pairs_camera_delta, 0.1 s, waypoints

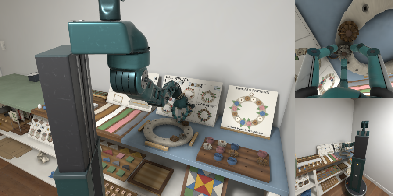R 212 136 1320, 1 92 39, -96 11 -25, 41, tips 0 -28 152, 25 15 152, -25 15 152. Base. Camera 1535, 0 -93 -38

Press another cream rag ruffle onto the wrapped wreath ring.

position x=+3 y=-23 z=-14 rotation rx=-0.6 ry=-0.2 rz=+0.5 grip=+9 thumb thumb_x=+0 thumb_y=-6 thumb_z=+0 index index_x=+5 index_y=+2 index_z=+0 middle middle_x=-5 middle_y=+3 middle_z=+0
